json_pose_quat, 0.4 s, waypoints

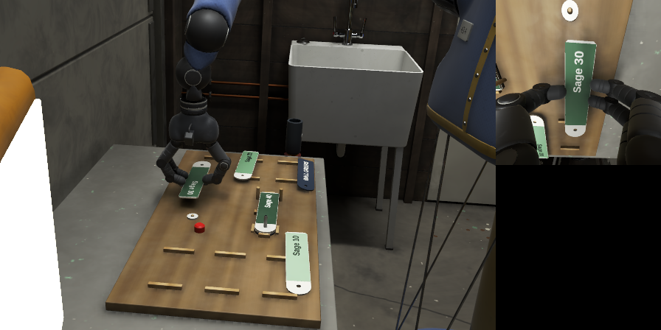R 772 -55 50, -1 -5 -100, 96 -27 0, 36, tips 0 -31 158, 15 27 160, -15 27 160. Base. Camera 864 1174 606, -16 -91 -38, -99 16 4
{"arm": {"position": [0.772, -0.055, 0.050], "rotation": [0.016, 0.796, 0.604, -0.019], "gripper": 0.036, "thumb": [0.000, -0.031, 0.158], "index": [0.015, 0.027, 0.160], "middle": [-0.015, 0.027, 0.160]}, "base": [0.000, 0.000, 0.000]}

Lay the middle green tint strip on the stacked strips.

{"arm": {"position": [0.757, -0.043, 0.076], "rotation": [0.011, 0.903, 0.428, -0.021], "gripper": 0.021, "thumb": [0.000, -0.028, 0.158], "index": [0.015, 0.026, 0.159], "middle": [-0.015, 0.026, 0.161]}}
